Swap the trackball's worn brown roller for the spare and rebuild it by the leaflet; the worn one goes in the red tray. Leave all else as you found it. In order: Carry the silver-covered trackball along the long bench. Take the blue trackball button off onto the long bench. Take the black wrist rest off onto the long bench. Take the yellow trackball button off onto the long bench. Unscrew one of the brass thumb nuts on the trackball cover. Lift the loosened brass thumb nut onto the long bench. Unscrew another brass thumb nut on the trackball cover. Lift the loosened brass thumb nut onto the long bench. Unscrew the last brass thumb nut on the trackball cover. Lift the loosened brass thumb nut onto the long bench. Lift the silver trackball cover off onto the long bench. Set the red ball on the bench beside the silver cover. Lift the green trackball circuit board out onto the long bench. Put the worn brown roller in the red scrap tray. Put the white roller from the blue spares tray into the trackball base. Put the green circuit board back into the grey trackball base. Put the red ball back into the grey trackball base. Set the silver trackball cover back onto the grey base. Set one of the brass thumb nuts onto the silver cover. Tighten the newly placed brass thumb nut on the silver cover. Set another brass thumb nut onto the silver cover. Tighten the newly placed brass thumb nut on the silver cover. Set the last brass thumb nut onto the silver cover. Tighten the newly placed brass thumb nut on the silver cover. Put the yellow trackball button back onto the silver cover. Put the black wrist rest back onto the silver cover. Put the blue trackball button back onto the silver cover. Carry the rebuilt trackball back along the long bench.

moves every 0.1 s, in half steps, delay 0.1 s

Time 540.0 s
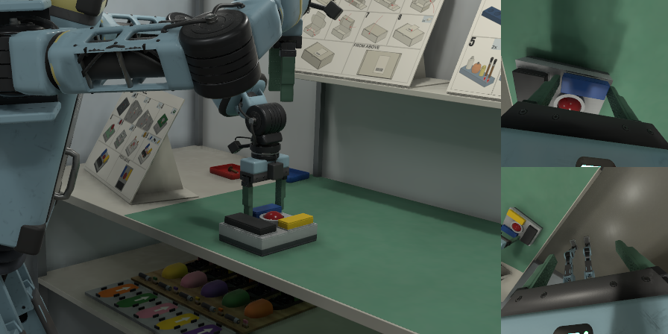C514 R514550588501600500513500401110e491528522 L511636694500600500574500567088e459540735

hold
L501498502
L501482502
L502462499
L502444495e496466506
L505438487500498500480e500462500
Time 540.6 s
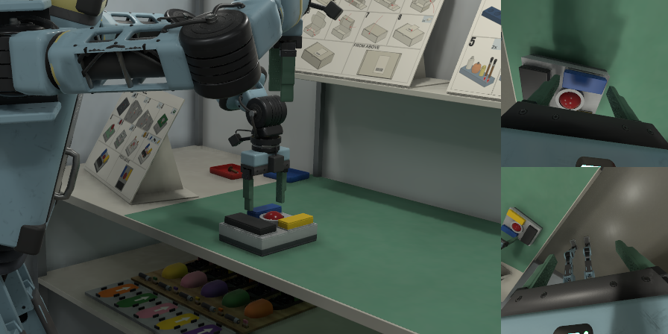C514 R514550588501600500513500401110e491528522 L511630694500600500574500567088e459538736

L517446466500494500500e516472482
L533456438498488501500
L542460419501484502500
L548456409500484500500
L546458410500484500500
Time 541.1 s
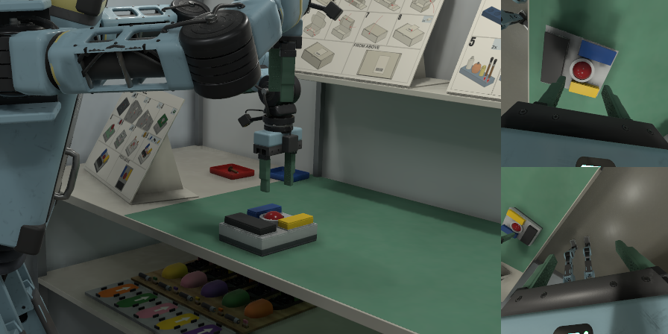C514 R515551588501600500513500401110e491528522 L520615677500600500566500575068e467530725

L541464422500486500500
L530480442500490500500
L521500464500494500500
L508522485
L502530495
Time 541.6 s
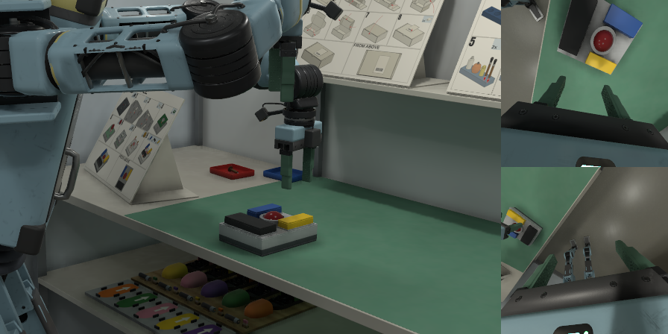C514 R514551588501600500513500401110e491528522 L527612663500600500560500580068e474531712

L500522500
hold
hold
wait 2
B499503499
B498507496
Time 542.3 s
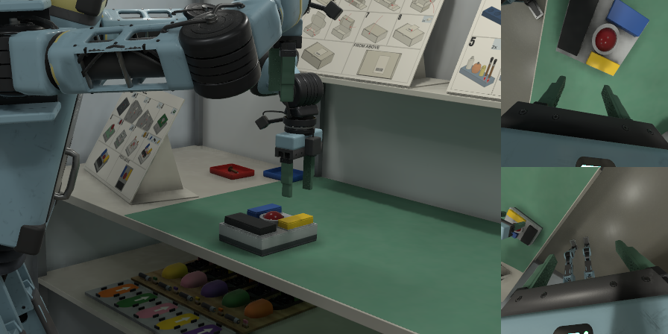C514 R514550588501600500513500401110e491528522 L527615663500600500560500580068e474532712

B496513493
B495518490
B494523488
B492527486
B491530485
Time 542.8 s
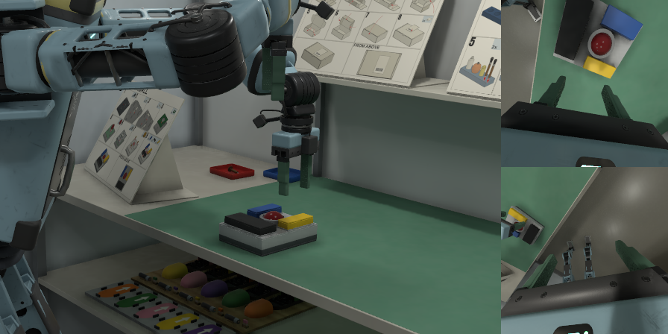C514 R510551593501600500509500400110e483528529 L525615667500600500563500578068e474532719

B491532483
B490535482
B490536481
B490537480
B490536480
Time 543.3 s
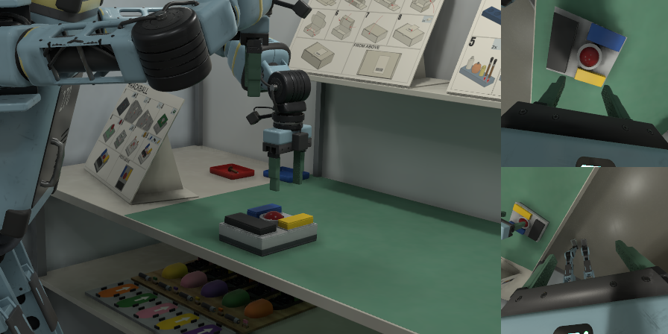C514 R501550604501600500503500400110e469528541 L521615676500600500568500574068e473532732

B490535481
B490533483
B491531484
L500500500 B492528485
B493524487
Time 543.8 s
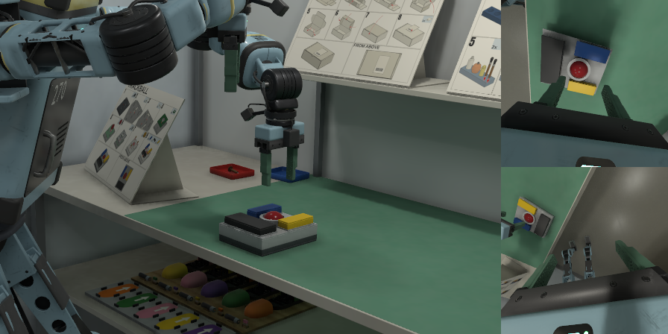C514 R493550613501600500497500400110e459528552 L518615685500600500572500569068e473532742

L502500499500498500500 B495519490
B496515493
B497510495
hold
hold
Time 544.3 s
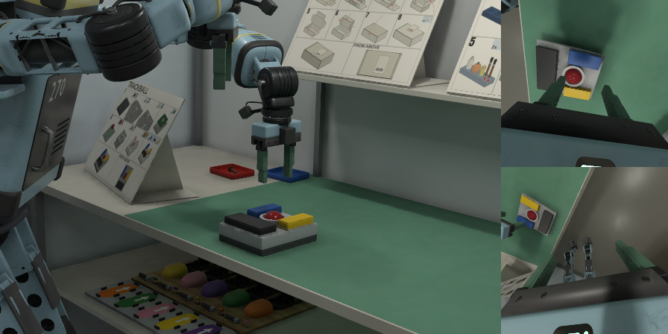C514 R489550620501600500493500400110e453528559 L516615690500600500574500567068e474532749

hold
hold
hold
hold
hold
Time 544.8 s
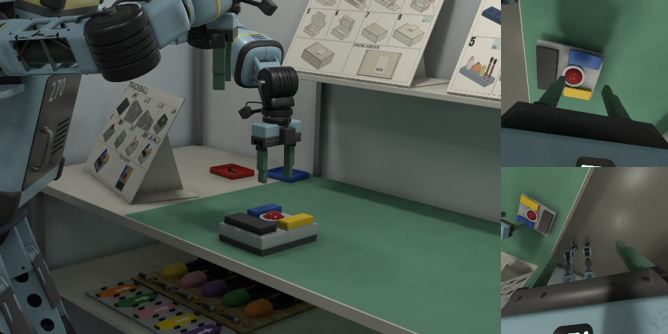C514 R489551619501600500493500400110e453528559 L516615690500600500574500567068e474532748

hold
L498504484
L497510470
L498522460
L498532460
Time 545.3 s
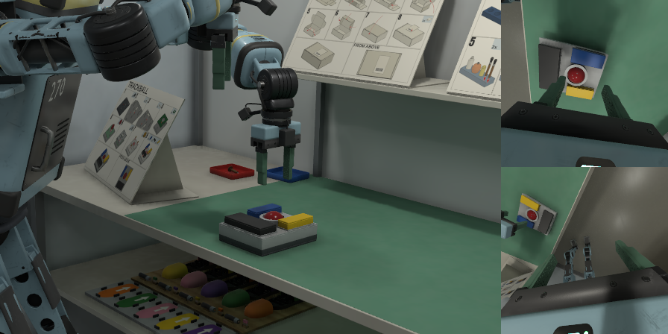C514 R489550620501600500493500400110e453528559 L516616687500600500574500567068e474533746

L497532472
L500526490
L502516499
L500508500
hold
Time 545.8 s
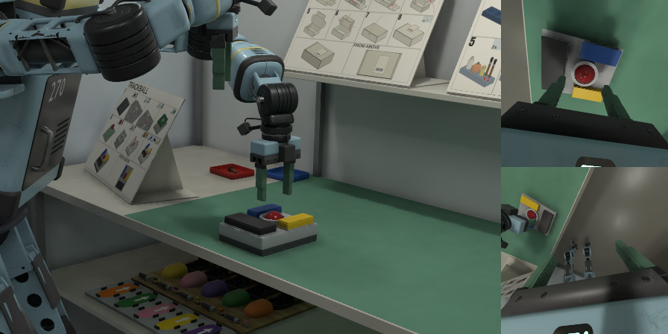C514 R489551619501600500493500400110e453528559 L516623681500600500574500567068e475538740

hold
hold
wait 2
L500512500
L500524500
L498532501
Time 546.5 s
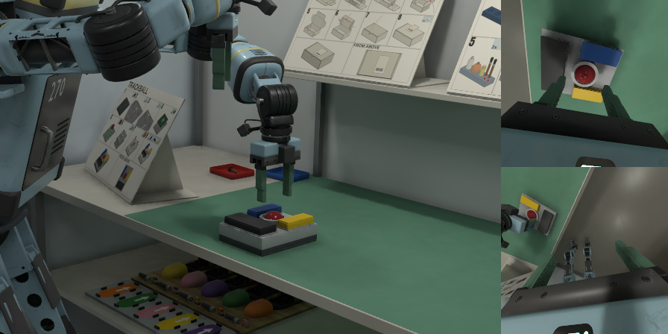C514 R489550619501600500493500400110e453528559 L516624681500600500574500567068e475539740

L500534503
L498536501
L498534501
L500530500
L500524500
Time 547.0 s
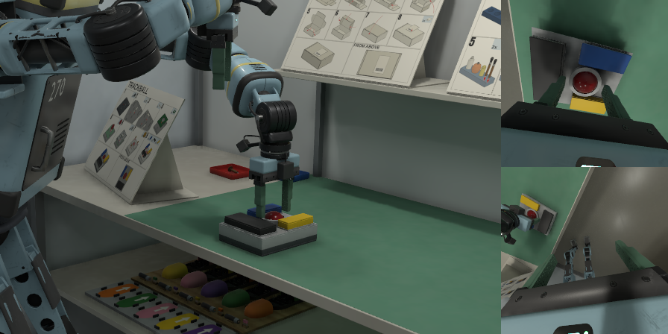C514 R489551619501600500493500400110e453528559 L515633681500600500574500567068e475545738

L500512500
hold
hold
L500502500500498500484
hold
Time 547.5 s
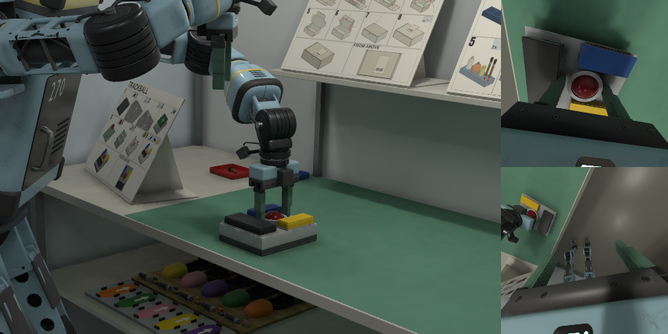C514 R489550619501600500493500400110e453528559 L515636681500600500574500567068e475547737

L497502500500500500500
hold
L498490501
L498472501
L497456512
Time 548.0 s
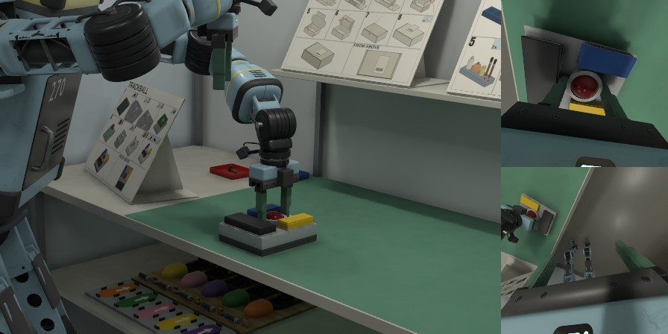C514 R489551619501600500493500400110e453528559 L515636682500600500574500568061e475546738

L493454535
L485464563
L482478583e487472577
L480488591e480476581
L477494594e476484582
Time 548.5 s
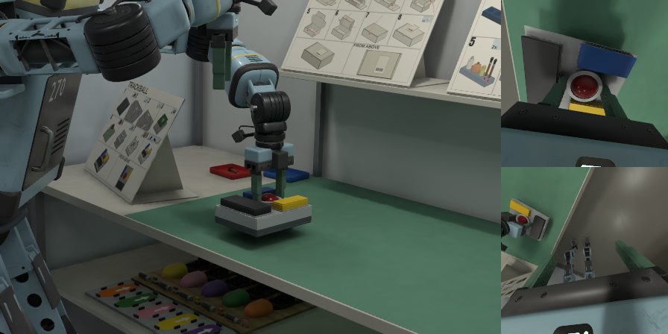C514 R489550620501600500493500400110e452527559 L512628696500600500574500568061e472538756

L476494592e472488580
L479492593e468488578
L480490594e463488574
L476494595e459490572
L477492594500498500500e457490569
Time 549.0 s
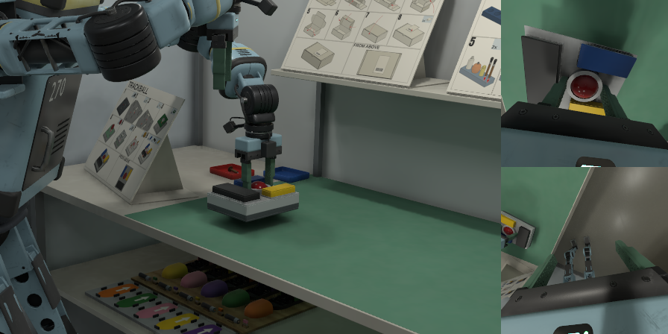C514 R489551619501600500493500400110e453528559 L506629720500600500574500568061e465536773

L477494594e453494564
L479492593e449494562
L479492593e448494558
L474498593e446500555
L477492594e439508555
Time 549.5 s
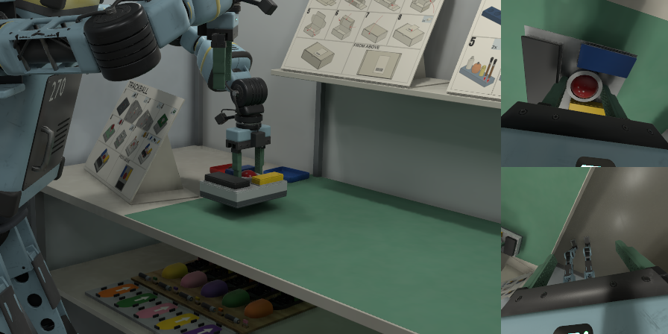C514 R489551620501600500493500400110e453528559 L500628745500600500573500568061e451534791

L477490594e435512550
L472496593500498503500e434510546
L473492592e440502539
L470494591e442502535
L469494590e439502532
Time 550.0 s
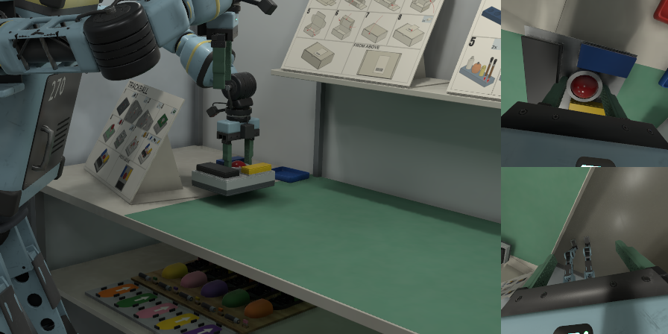C514 R489551620501600500493500400110e452528559 L494628771500600500573500568061e434536804

L468490588e439500528
L464492589e439502525
L462494590e445504520
L464494589500498500500
L464492589
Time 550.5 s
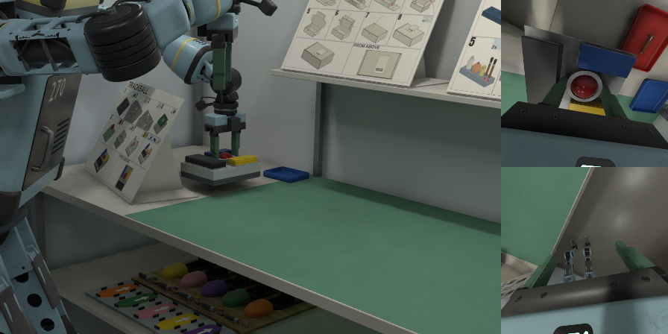C514 R489551620501600500493500400110e452528559 L484628798500600500573500568061e415537812

L462494587
L462492587
L462492587
L462492587
L464492589498498501500
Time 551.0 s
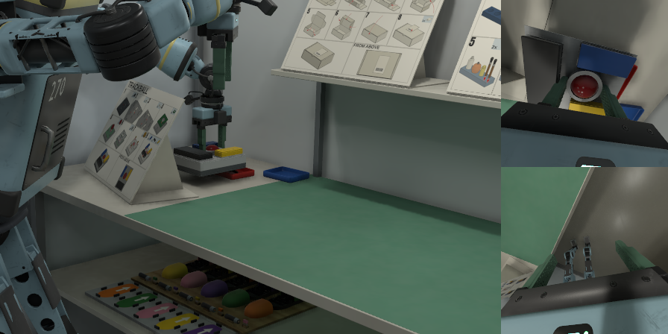C514 R489551620501600500493500400110e452528559 L474628822500600500573500569061e404538814

L464492589
L462492587501498502500
L462492587
L464492586
L464492586
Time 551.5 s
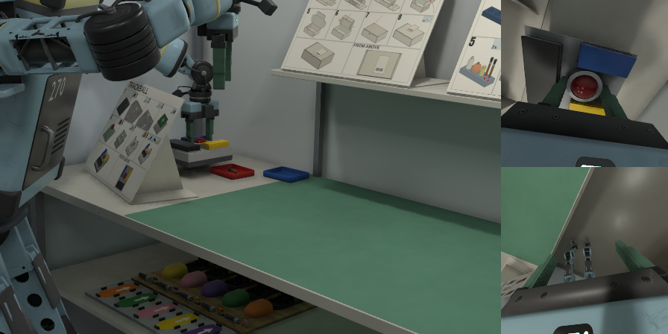C514 R489551620501600500493500400110e452528559 L465628844500600500572500569061e402538814

L471500571
L478516548
L491526524
L497526510
L498522501
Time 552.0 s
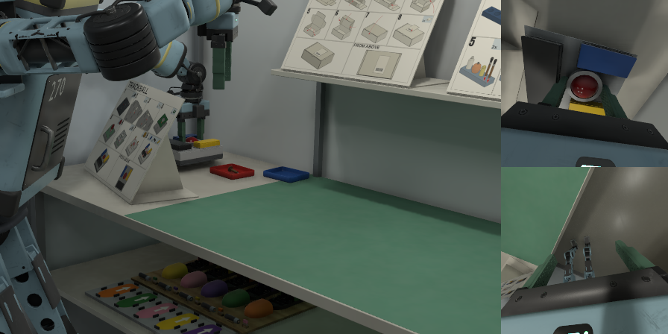C514 R489551620501600500493500400110e452528559 L458632861500600500572500570061e409540813

L499518498
L499512498
hold
hold
hold
